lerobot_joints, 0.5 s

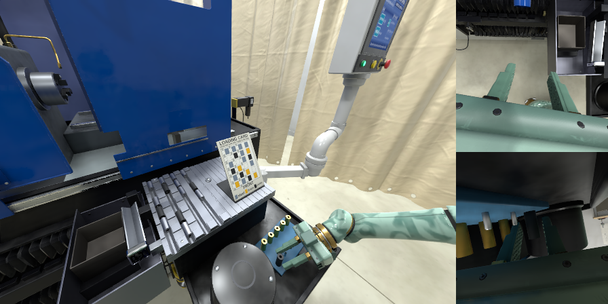R joints 74 86 -100 108 -32 50 -133, 399 -289 36, 15 87 -47, -98 18 1, 32. L joints 126 82 -59 135 152 -133 104, 410 338 378, 50 0 -87, 0 -100 0, 50. Torso joints 167. Base. Head -23 29. Camera 232 -35 543, 81 -34 -48, -39 -92 0
{"right_j1.pos": 73.6, "right_j2.pos": 85.7, "right_j3.pos": -100.2, "right_j4.pos": 107.8, "right_j5.pos": -32.2, "right_j6.pos": 49.9, "right_j7.pos": -132.7, "right_grip.pos": 29, "left_j1.pos": 125.5, "left_j2.pos": 81.6, "left_j3.pos": -58.6, "left_j4.pos": 135.2, "left_j5.pos": 152.0, "left_j6.pos": -133.1, "left_j7.pos": 103.8, "left_grip.pos": 45, "t1.pos": 167.3, "forward.pos": 0.0, "left.pos": 0.0, "turn_left.pos": 0.0, "pan.pos": -22.9, "tilt.pos": 28.6}

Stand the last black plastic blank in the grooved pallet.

{"right_j1.pos": 73.1, "right_j2.pos": 85.2, "right_j3.pos": -100.3, "right_j4.pos": 107.2, "right_j5.pos": -31.6, "right_j6.pos": 49.7, "right_j7.pos": -133.4, "right_grip.pos": 0, "left_j1.pos": 125.5, "left_j2.pos": 81.6, "left_j3.pos": -58.6, "left_j4.pos": 135.2, "left_j5.pos": 151.9, "left_j6.pos": -133.1, "left_j7.pos": 103.8, "left_grip.pos": 45, "t1.pos": 167.3, "forward.pos": 0.0, "left.pos": 0.1, "turn_left.pos": 0.0, "pan.pos": -22.8, "tilt.pos": 28.6}
